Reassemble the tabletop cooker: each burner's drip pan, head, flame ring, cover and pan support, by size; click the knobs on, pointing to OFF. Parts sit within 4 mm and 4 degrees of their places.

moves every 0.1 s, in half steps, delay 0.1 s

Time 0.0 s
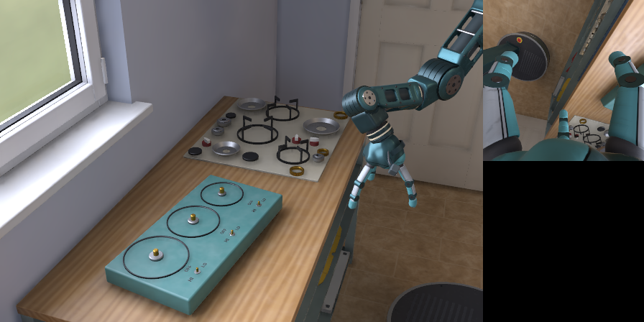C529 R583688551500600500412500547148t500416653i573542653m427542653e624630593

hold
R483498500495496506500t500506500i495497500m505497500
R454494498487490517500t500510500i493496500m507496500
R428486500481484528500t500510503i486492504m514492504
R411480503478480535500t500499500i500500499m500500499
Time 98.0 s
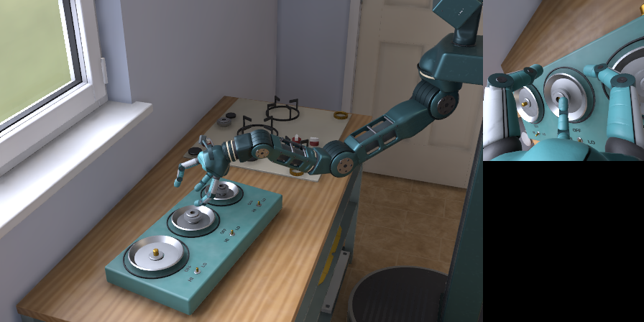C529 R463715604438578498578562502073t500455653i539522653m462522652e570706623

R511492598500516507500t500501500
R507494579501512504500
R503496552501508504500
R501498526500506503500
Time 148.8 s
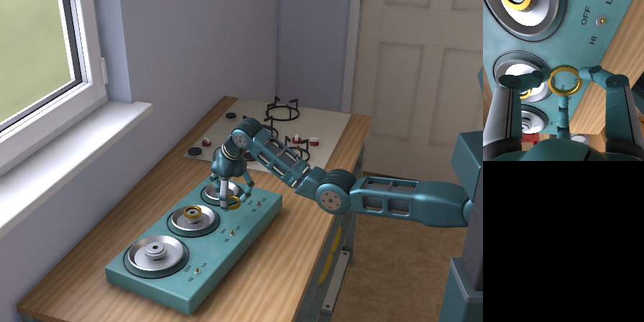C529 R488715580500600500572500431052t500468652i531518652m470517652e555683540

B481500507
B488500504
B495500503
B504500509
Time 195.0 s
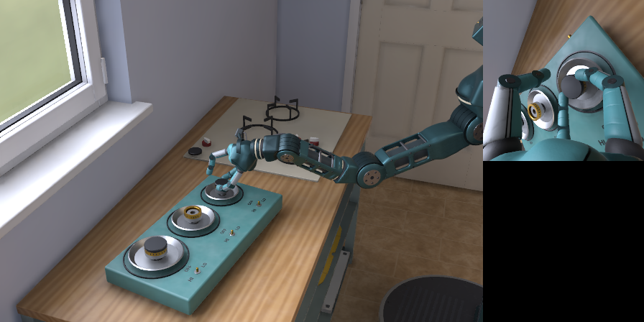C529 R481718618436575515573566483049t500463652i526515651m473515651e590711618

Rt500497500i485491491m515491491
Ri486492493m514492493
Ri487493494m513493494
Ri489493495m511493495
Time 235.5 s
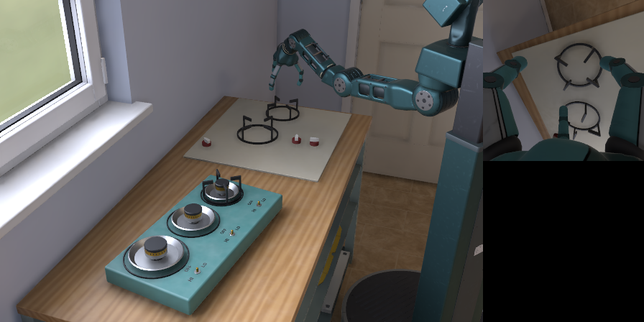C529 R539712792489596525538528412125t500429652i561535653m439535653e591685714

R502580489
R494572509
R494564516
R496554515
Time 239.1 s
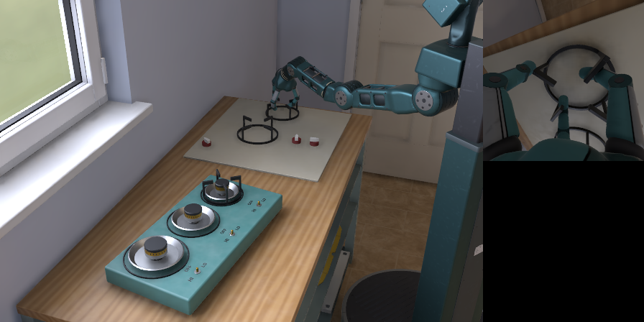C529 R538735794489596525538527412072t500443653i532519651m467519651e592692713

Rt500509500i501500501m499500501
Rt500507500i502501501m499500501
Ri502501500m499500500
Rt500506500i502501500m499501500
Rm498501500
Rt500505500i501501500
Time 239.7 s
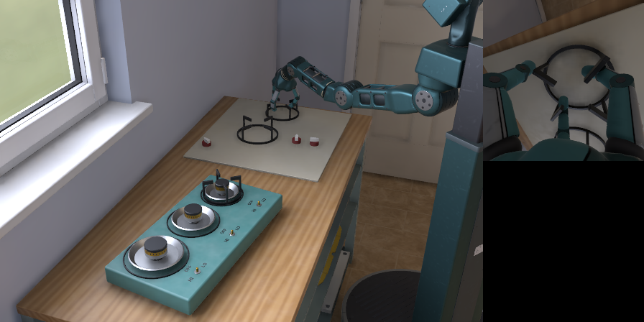C529 R538735794489596525538527412079t500443653i537521652m463521652e592691713

Rt500506500
Rt500508500i497498500m503498500
Rt500511500i494496499m506496499
Ri493496499m507496499
Rt500510500i495497499m505497499
Rt500508500i497498500m503498500
Rt500507500i499499500m501499500
Rt500506500i499500500m501500500
Rt500505500i501500500m500500499
R502492499
R500482497t500507500i497499500m503499500
R500464500t500510499i494496499m506496499
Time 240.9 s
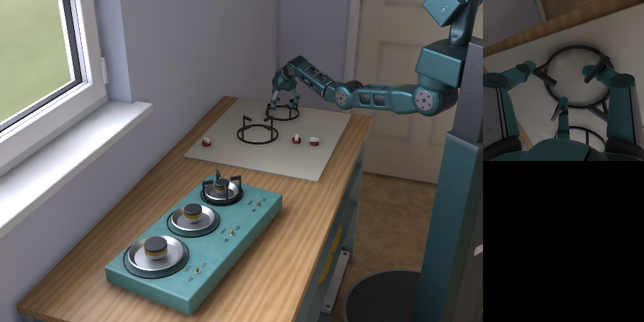C529 R538733794489596525538527412078t500443653i537521652m463521652e592692713

R500444500t500512499i492495498m508495499
R502422499t500511500i493496499m506496499
R502404499t500509500i497498500m503498500
R492402489500498500500t500507500i500500501m500500501
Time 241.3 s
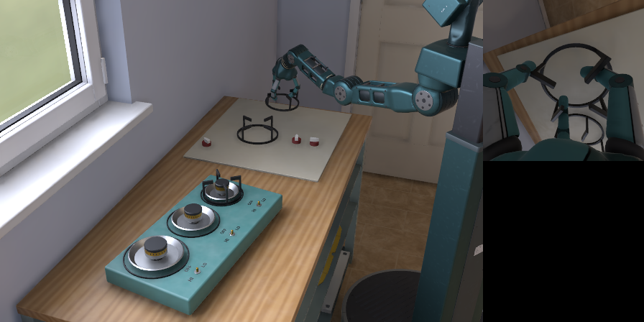C529 R538718794489596525538528412074t500443653i534520652m466520652e591685715

R475408471500496500500t500507500i501501500m499501500
R455436448499494498500t500506500i501501500m499501500
R439468428499494498500i501501500m499501500
R429492418500492500500t500505500
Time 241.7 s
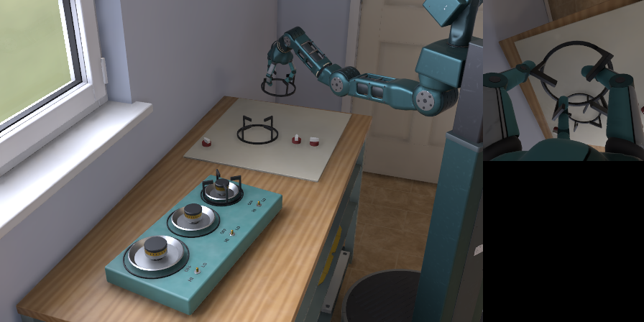C529 R529704784488596525542527413077t500443652i536521652m464521652e585679711

R426500418500490500500i501501500m499501500
R429500418500492500500
R432498416500492500500
R434498412499490498500t500508499i497498499m503498499
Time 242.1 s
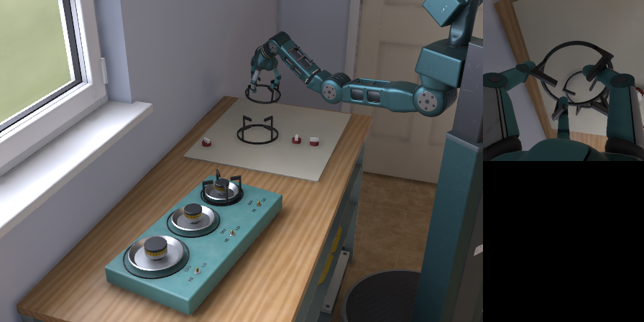C529 R512704766486596524548528417079t500443652i537522652m463522652e576681701

R437498410499490498500t500510500i494496499m506496499
R442498409498492501500
R445498406498492501500t500508500i496497500m504497500
R450498403500490500500t500507500i498499500m502499500
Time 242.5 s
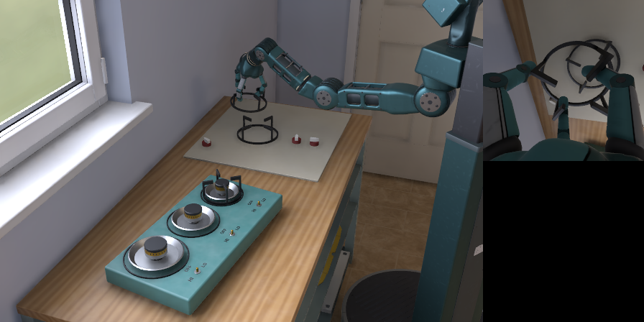C529 R499704745485596522553527420077t500443653i536521652m464521652e569682690

R452498402500490500500t500506500i499499500m501499500
R455498399500490500500t500505500i499500500m501500500
R458496400500490500500
R461498398500492500500
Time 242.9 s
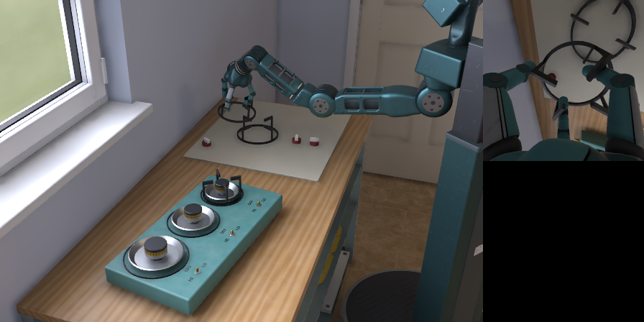C529 R488704723483596522559528424078t500443653i537521652m463521652e564683678

R465498397499492498500t500506500
R470496396499490498500
R473496394498490501500i498499500m502499500
R477498393498492501500
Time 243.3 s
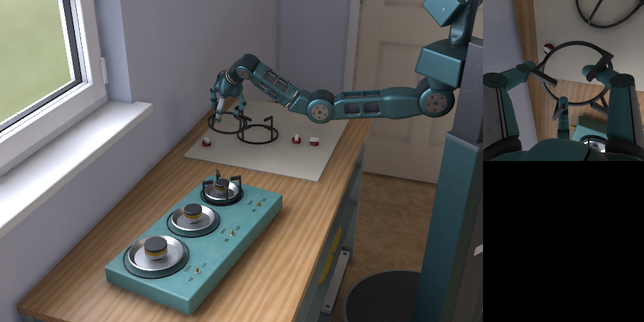C529 R481704700482596520564527428078t500443653i537521652m463521652e561682665

R482498392500492500500
R485498390500490500500
R489498392500490500500
R492498393499490498500
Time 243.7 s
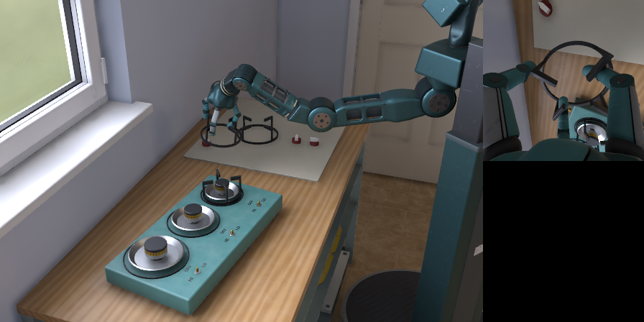C529 R477704676480596519569528433078t500443653i537521652m463521652e560683652

R496498392499490498500
R501498391500490500500i499499500m501499500
R505498390500492500500
R509496390500492500500
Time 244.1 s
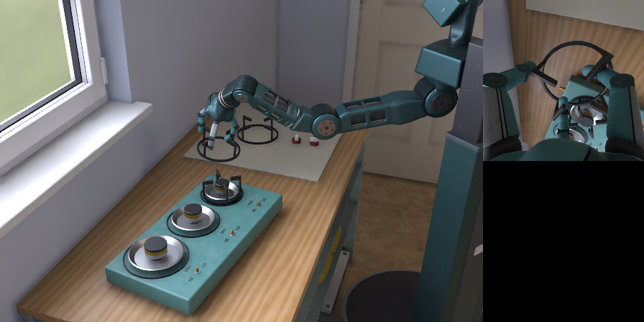C529 R476704652479596518574527438079t500443653i537522653m463521652e560682638

R513496392500490500500
R516498392498490501500
R519498393499490498500
R525498394499490498500
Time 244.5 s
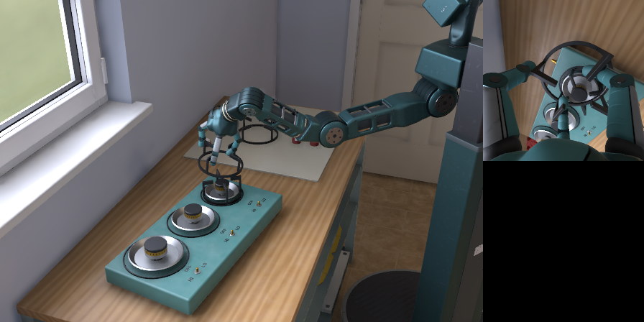C529 R479704627478596516578527444079t500443653i537522653m463521653e563682625

R529498396500490500500
R533500395500492500500
R536498396500492500500
R541498399499490498500
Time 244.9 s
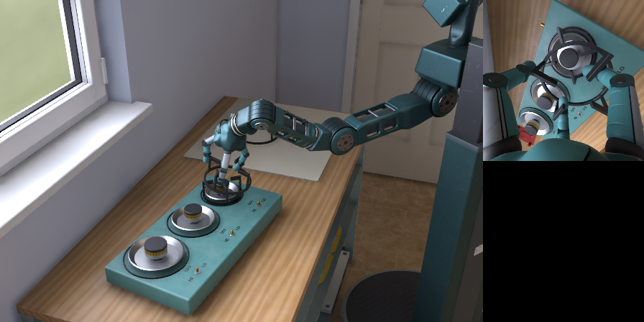C529 R486704604476596515582528449079t500443653i537522653m463521653e568681613

R545498401499490498500
R546496400500490500500
R548496402500490500500
R540498415499492498500
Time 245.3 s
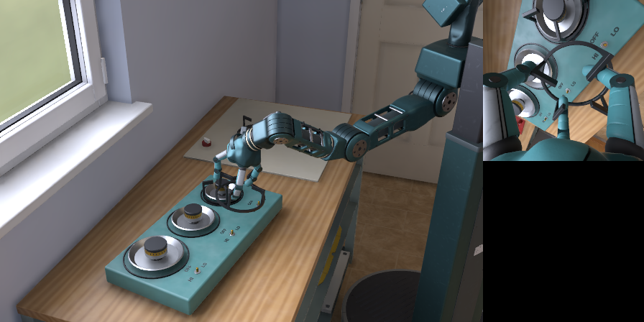C529 R496704582476596513585528456079t500443653i537522653m463521653e574680601

R531498436499494498500
R519498462498496501500
R508498484
hold
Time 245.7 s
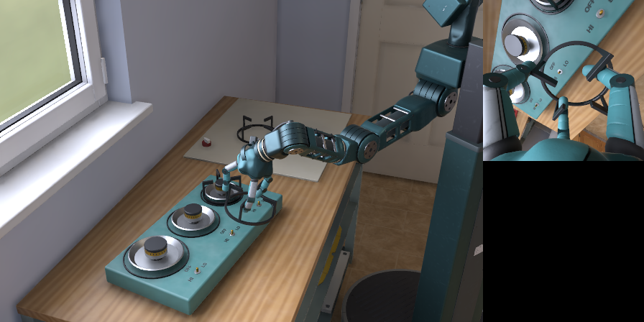C529 R500704572475596512587528458079t500443653i537522653m463521653e578678596

hold
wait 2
R500498503
hold
hold
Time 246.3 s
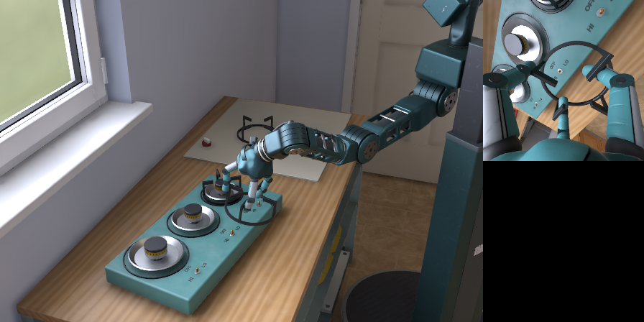C529 R500704572475596511587527458079t500443653i537522653m463521653e578678597

hold
B499500498
B497500494
B494500487
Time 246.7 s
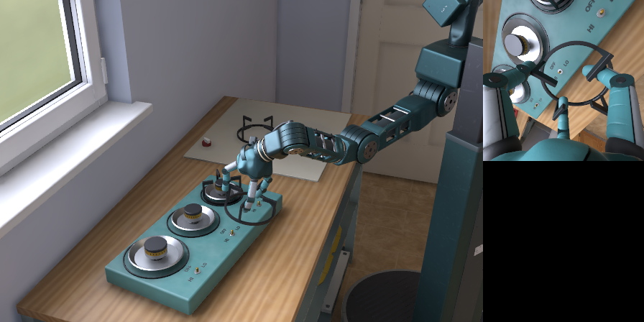C529 R500704573475596512586527458079t500443653i537522653m463521653e578678597

B491500480
R501498502 B487500474
B484500468
B481501461
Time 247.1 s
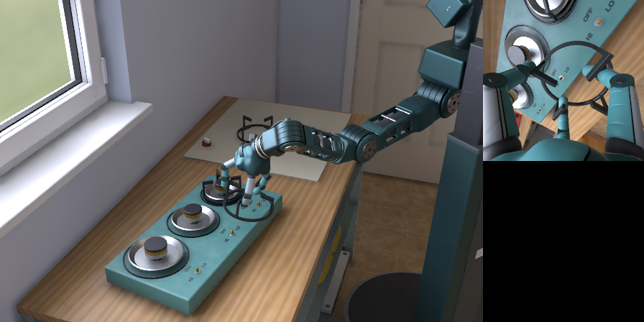C529 R498704579476596513584527452079t500443653i537522653m463521653e578678598

B478501455
R501496502 B476501451
B473501446
B471502440
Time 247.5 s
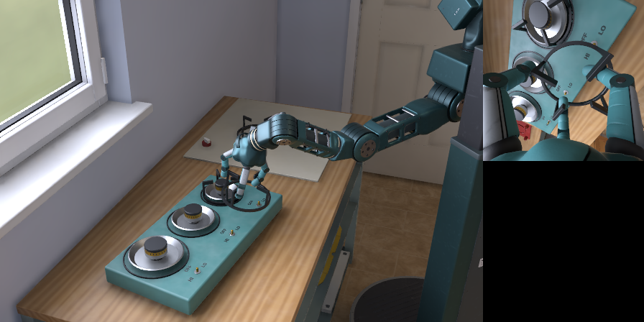C529 R497704593478596516576527441079t500443653i537522653m463521653e578678601

R500498500 B468502435
B466502433
B465502430
B463503425
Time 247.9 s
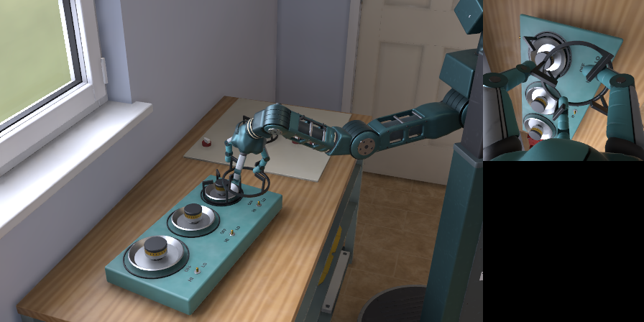C529 R499704613482596520563527427079t500443653i537522653m463521653e580678604

R501498502 B462503423
B461503422
B460503420
B459503418
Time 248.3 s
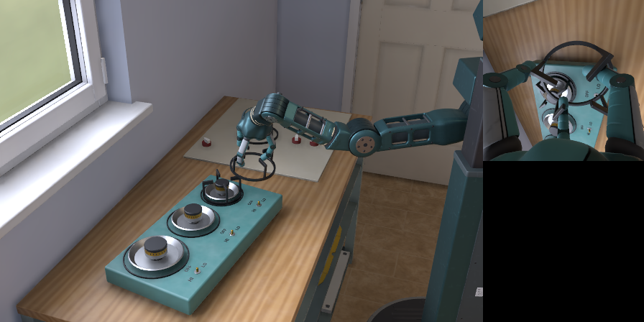C529 R506704636487596524543527414079t500443653i537522653m463521653e583678608

B459504417
B459504417
B459504419
B460503422
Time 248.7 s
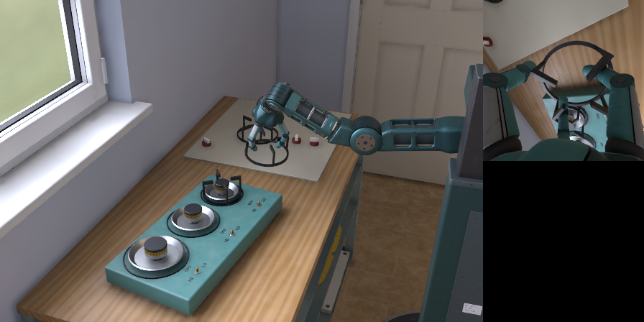C529 R520704657494596527519527406079t500443653i537522653m463521653e587678610

B461503423
B461503423
B462503424
B464503427
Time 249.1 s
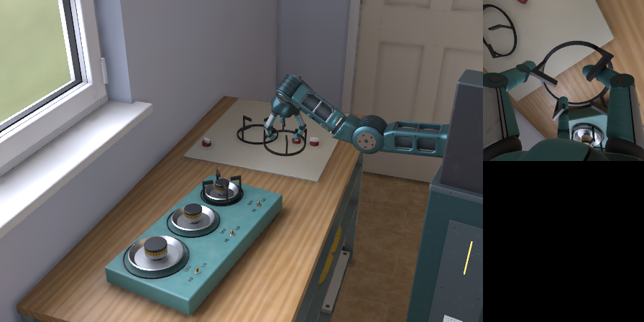C529 R537704673501596527496527404079t500443653i537522653m463521653e590678612

B466503432
B468503436
B470503441
R499498498 B473502446
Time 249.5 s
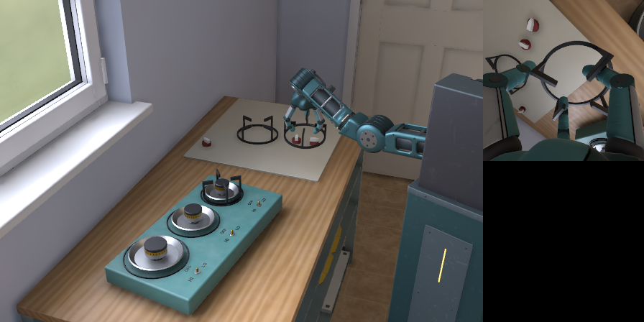C529 R555704684506596527476527407079t500443653i537522653m463521653e594678612

B475502451
B477502455
B480502461
B483502468
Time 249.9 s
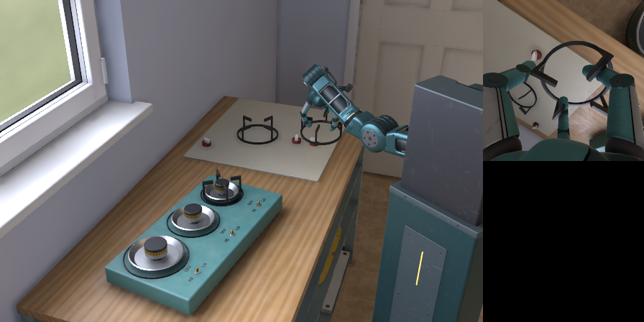C529 R569704689510596525462527412079t500443653i537522653m463521653e596678612

B486501473
B490501479
R499498498 B493501484
R499498498 B496501489
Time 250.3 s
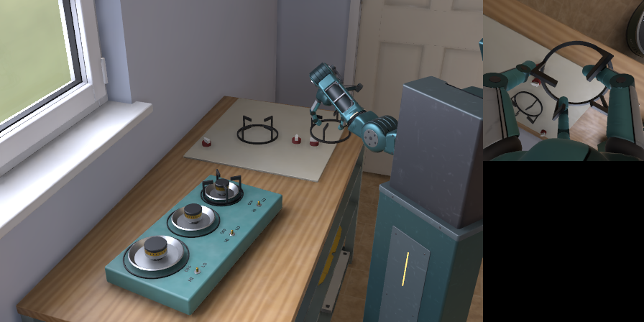C529 R576704690512596525455527415079t500443653i537522653m463521653e597678612

B498501496
B499501504
B498501513
B496501522
